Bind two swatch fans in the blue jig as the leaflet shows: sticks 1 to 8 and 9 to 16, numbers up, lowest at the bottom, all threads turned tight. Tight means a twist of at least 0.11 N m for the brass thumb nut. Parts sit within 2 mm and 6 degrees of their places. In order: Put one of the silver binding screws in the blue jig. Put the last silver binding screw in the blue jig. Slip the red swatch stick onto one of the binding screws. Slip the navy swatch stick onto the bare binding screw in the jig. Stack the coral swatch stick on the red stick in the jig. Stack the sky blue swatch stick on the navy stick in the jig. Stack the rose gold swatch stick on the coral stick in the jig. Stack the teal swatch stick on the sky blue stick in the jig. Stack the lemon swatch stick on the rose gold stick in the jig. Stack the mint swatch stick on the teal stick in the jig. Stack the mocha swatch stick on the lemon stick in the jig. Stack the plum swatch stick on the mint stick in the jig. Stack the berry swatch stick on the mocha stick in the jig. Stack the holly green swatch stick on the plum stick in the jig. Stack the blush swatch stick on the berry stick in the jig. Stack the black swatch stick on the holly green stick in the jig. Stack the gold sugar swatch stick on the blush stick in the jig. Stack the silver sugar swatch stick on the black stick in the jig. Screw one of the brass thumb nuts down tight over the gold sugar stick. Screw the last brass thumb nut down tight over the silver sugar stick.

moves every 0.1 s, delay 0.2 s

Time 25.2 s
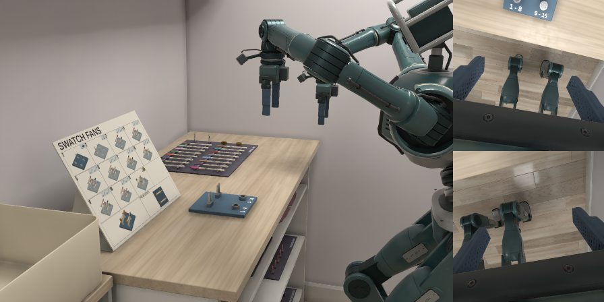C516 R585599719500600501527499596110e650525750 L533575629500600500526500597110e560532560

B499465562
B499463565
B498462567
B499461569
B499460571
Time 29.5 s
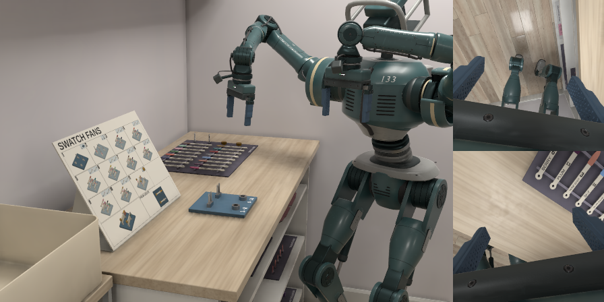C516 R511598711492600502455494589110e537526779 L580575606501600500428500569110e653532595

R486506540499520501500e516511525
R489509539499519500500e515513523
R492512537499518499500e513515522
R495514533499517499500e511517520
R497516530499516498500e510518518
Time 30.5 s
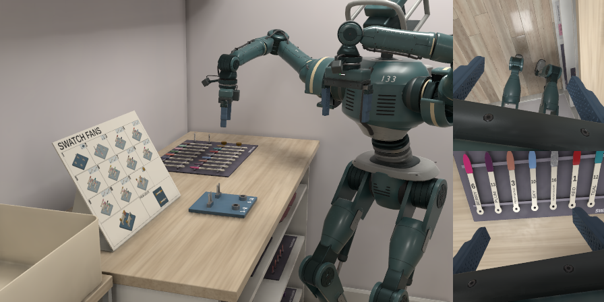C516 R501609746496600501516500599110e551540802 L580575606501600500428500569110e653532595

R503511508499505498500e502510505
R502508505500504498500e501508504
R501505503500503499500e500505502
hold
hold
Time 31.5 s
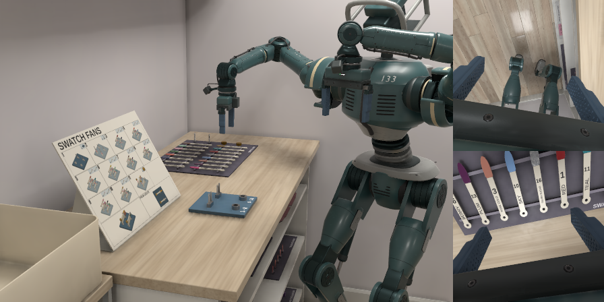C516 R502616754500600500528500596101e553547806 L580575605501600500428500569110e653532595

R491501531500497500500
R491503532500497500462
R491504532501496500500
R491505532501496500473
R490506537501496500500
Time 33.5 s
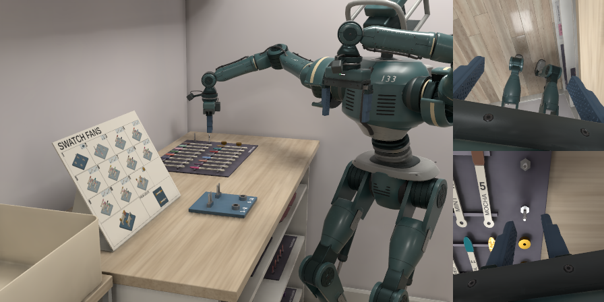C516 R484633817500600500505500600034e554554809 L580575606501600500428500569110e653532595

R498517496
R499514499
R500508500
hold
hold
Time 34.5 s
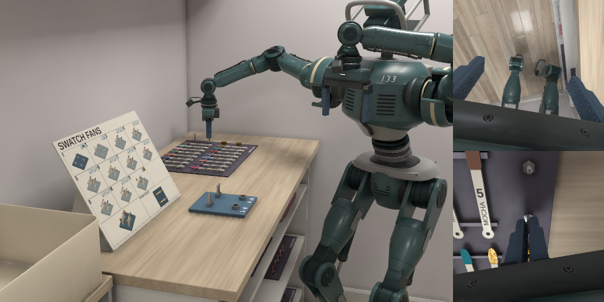C516 R483639816500600500506500600004e552556808 L580575606501600500428500569110e653532595

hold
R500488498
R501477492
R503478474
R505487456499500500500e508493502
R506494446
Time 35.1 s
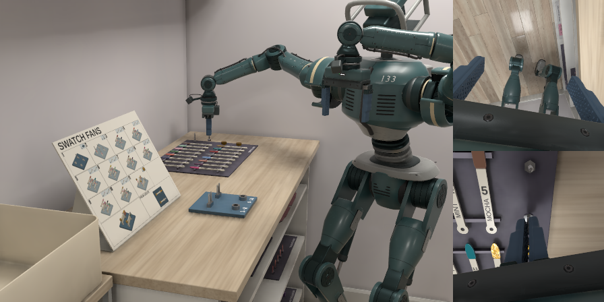C516 R483635815500600501506499600004e553554808 L580575606501600500428501569110e653532595

R507495443
R508495443
R507495442499500500500
R507496443
R507496443
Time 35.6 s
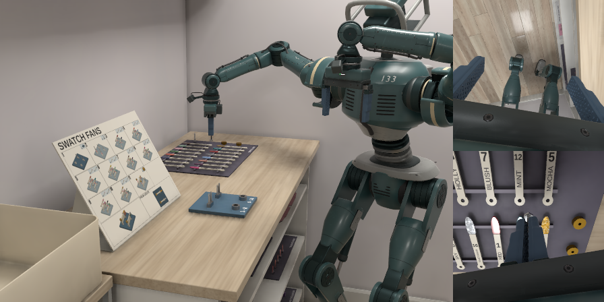C516 R486630788500600501506499600004e554551808 L580575606501600500428501569110e653532595

R508496442
R507496443
R507497444
R507497443499500500500
R508498443
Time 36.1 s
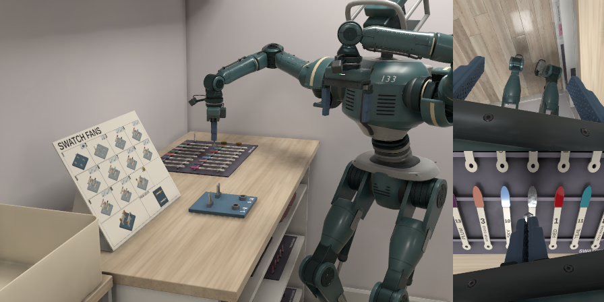C516 R490627759500600501507499600004e546554804 L580575606501600500428501569110e653532595

R507498443
R507499442
R507499442
R508500443
R508500444
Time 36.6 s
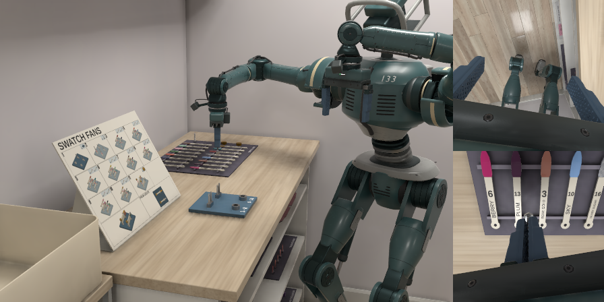C516 R494626729500600500507500600004e531567794 L580575606501600500428501569110e653532595

R507500444e475525455
R507500443e478522451
R507500443e481519447
R508501443
R507500444
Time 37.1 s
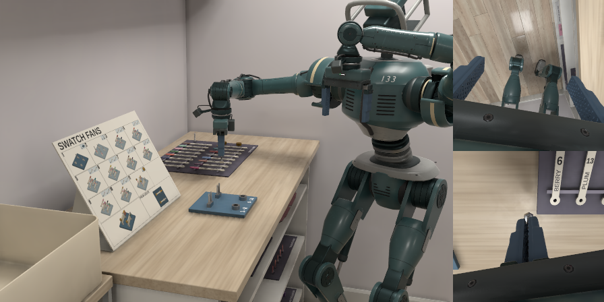C516 R497626700500600500507500600004e517582771 L580575606501600500428501569110e653532595

R507500443
R508501444
R508501443
R507500444
R507500443
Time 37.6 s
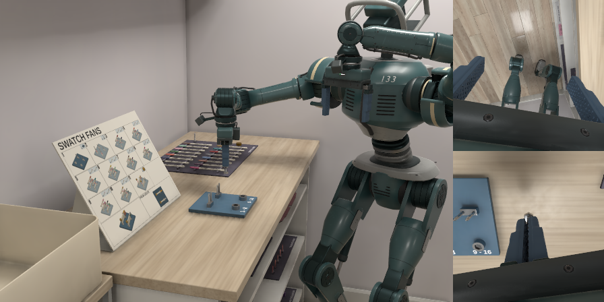C516 R501626670500600501507499600004e512589742 L580575606501600500428501569110e653532595

R507501444
R507504444
R506508446
R505511450499500501500
R504512462
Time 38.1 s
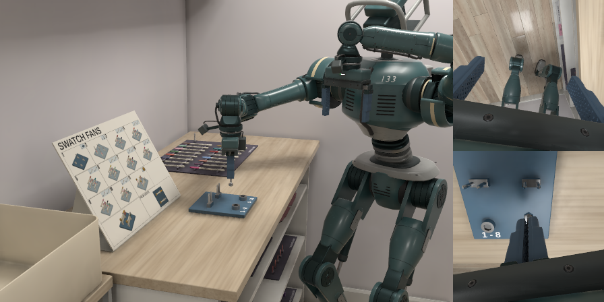C516 R505626641501600501507499600004e517588712 L580575606501600500428501569110e653532595

R502510474
R500506488
R499502496
hold
R500500500
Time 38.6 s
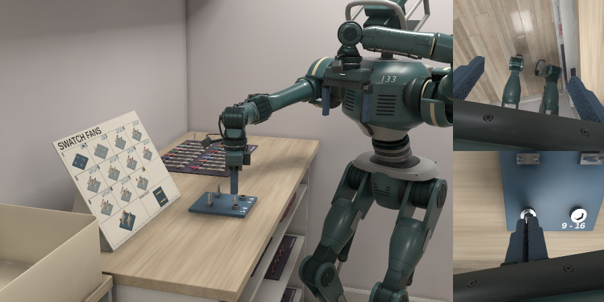C516 R507631623500600501507499600004e526586695 L580575606501600500428501569110e653532595

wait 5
R501501500
R503502500500499500500
R504503499
R504504499500498500500
R502504500
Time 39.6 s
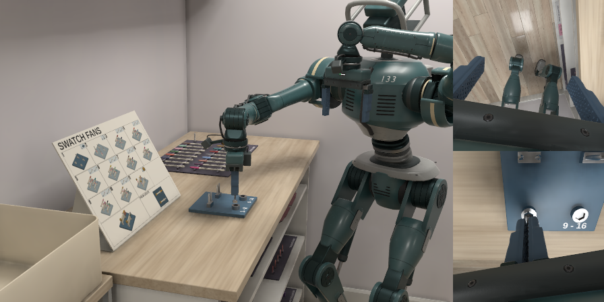C516 R508632623500600500506500600004e526586695 L580575606501600500428500569110e653532595

R500504500e499499502
R499504501
R498503501
R499503500
R500504500
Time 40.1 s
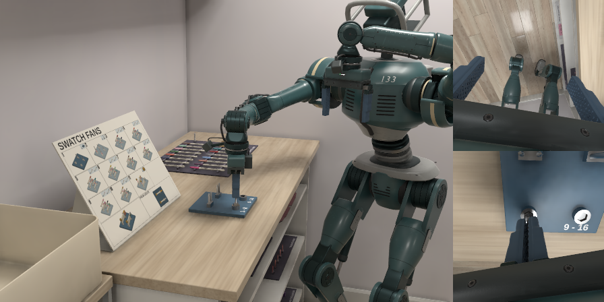C516 R509634623500600500505500600004e526587695 L580575606501600500428500569110e653532595

R501506500
R500506500
R500506500
R500500500
hold
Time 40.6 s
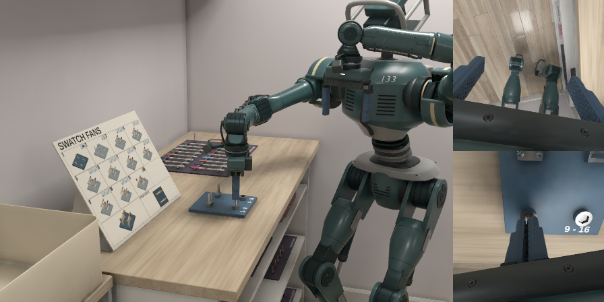C516 R508635623500600500505500600004e526587695 L580575606500600500428500569110e653532595

hold
hold
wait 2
R500500500500500500519
hold
hold
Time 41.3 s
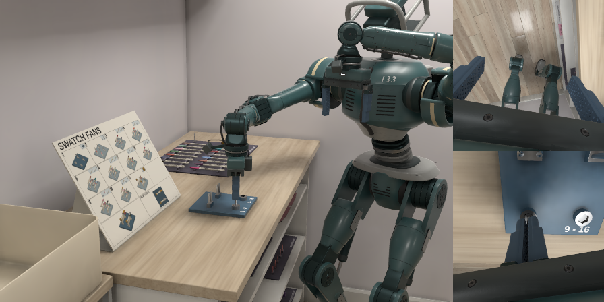C516 R508635623500600500505500600004e526587696 L580575606501600500428500569110e653532595

hold
hold
R500490500
R499477500
R497470511
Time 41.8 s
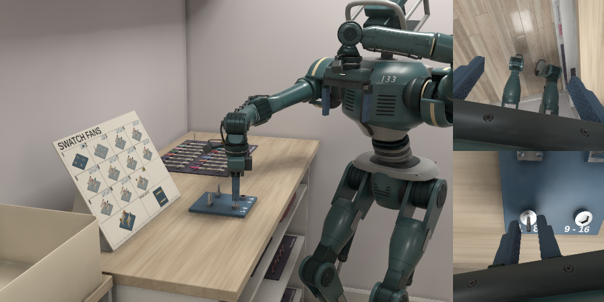C516 R508635623500600500505500600023e526587696 L580575606501600500428500569110e653532595

R495473527500501500500
R491484543
R489495551
R489502555500501499500
R489504556500501499503e484507555
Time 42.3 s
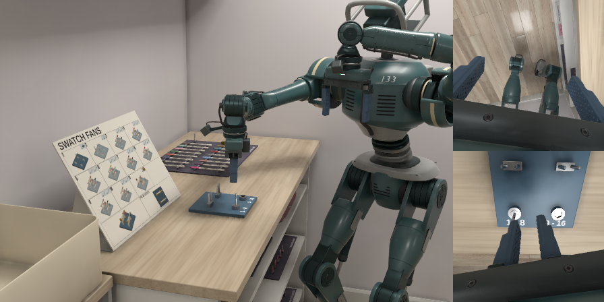C516 R506623633499600500505500600023e520585705 L580575606501600500428500569110e653532595

R489504557501501499500e488503556
R489503556
R489503556
R488504557500501499500
R488503556
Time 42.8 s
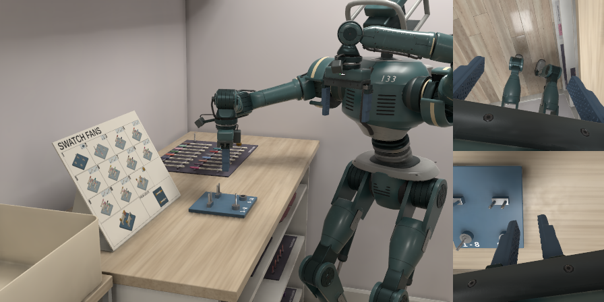C516 R500625661500600500507500600026e512589734 L580575606501600500428500569110e653532595

R488503556501501500500
R488503556501501500500
R489503557501501500503
R489502556
R488502555500501500500
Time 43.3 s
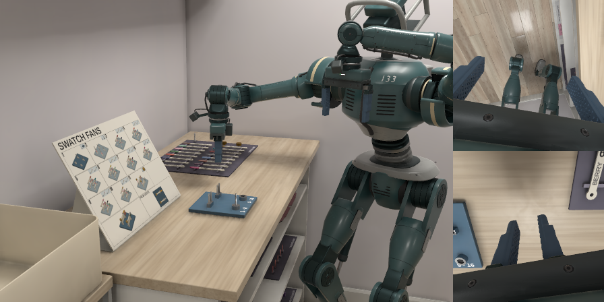C516 R494626691500600500508500600026e515586762 L580575606501600500428500569110e653532595

R488503556
R488503556500501499500
R488503557
R488502556501501500500
R489503556501501500500
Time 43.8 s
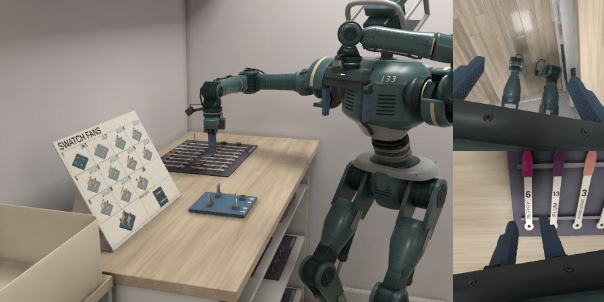C516 R488628720500600500510500600029e525574786 L580575606501600500428500569110e653532595

R489502556500501500503e523478521
R488502557500501500500
R488502556
R488503557501501500500
R489503556
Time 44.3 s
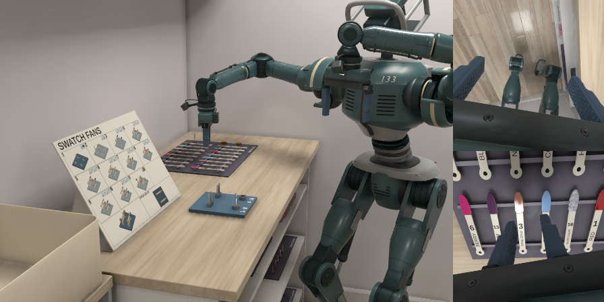C516 R482629749500600499511501599032e537561799 L580575606501600500428500569110e653532595

R488503556
R488502557501501500500
R488502556
R489502556
R489503556500501501500
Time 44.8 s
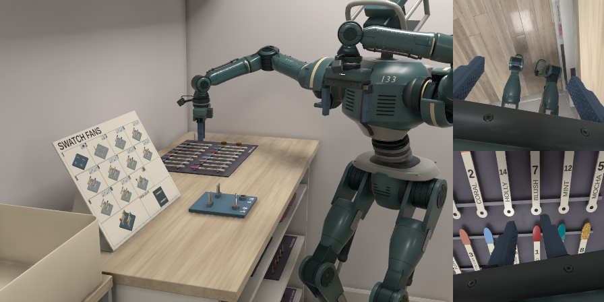C516 R476631778500600500512500599032e544555803 L580575606501600500428500569110e653532595

R488503556501501500503
R488502555501501500500
R489502552501501500500
R492502542
R494501530
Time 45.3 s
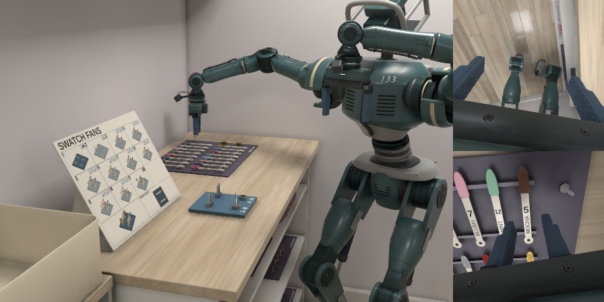C516 R470632807500600500514500599035e542558802 L580575606501600500428500569110e653532595

R497501517
hold
hold
hold
R499506498500495500489
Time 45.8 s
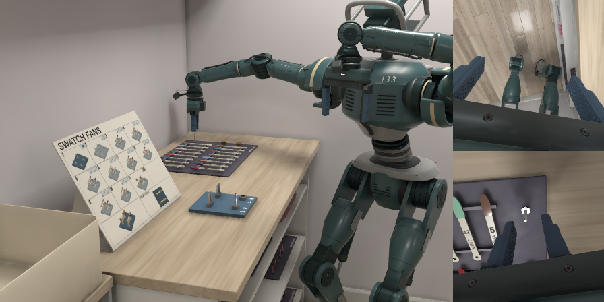C516 R468633821500600500515500599035e538562800 L580575606501600500428500569110e653532595

R498512497500491500484
R498516497500493500500
R499514499
R500509499
hold
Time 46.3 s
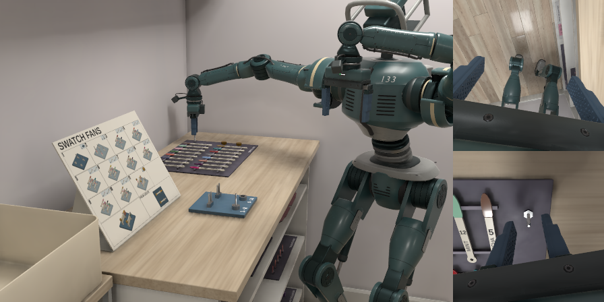C516 R467637820500600500506500600035e537564799 L580575606501600500428500569110e653532595

hold
R500500501500500500478
hold
hold
hold
